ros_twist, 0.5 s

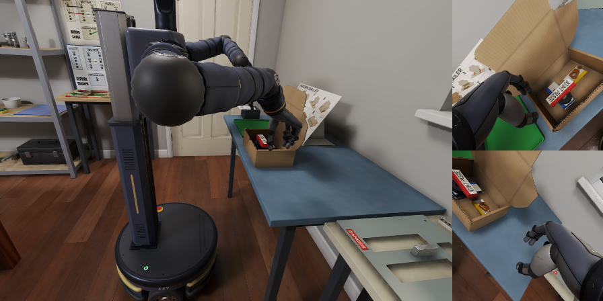R 411 -270 915, 0 0 -100, 94 34 0, 46, tips 15 16 124, 23 78 125, 7 78 125, -10 40 66, -21 39 60. L 447 102 934, 0 0 -100, -97 26 0, 45, tips 15 -17 124, 23 -77 125, 6 -77 125, -10 -41 66, -21 -39 60. Base. Camera 148 -846 1182, 14 89 -44, 99 -13 6

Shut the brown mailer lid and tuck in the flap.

right_twist: {linear: {x: 0.032, y: 0.070, z: 0.053}, angular: {x: 0.19, y: -0.20, z: 0.23}}
right_gripper: {position: 0.077}
right_thumb: {thumb_x: 0.000, thumb_y: -0.032, thumb_z: 0.000}
right_index: {index_x: 0.000, index_y: 0.029, index_z: 0.000}
right_middle: {middle_x: 0.000, middle_y: 0.029, middle_z: 0.000}
right_ring: {ring_x: 0.000, ring_y: 0.000, ring_z: 0.000}
right_little: {little_x: 0.000, little_y: 0.000, little_z: 0.000}
left_twist: {linear: {x: 0.019, y: 0.006, z: 0.044}, angular: {x: -0.17, y: -0.20, z: -0.27}}
left_gripper: {position: 0.077}
left_thumb: {thumb_x: 0.000, thumb_y: 0.032, thumb_z: 0.000}
left_index: {index_x: 0.000, index_y: -0.032, index_z: 0.000}
left_middle: {middle_x: 0.000, middle_y: -0.032, middle_z: 0.000}
left_ring: {ring_x: 0.000, ring_y: 0.000, ring_z: 0.000}
left_little: {little_x: 0.000, little_y: 0.000, little_z: 0.000}
cmd_vel: {linear: {x: 0.000, y: 0.000}, angular: {z: 0.000}}
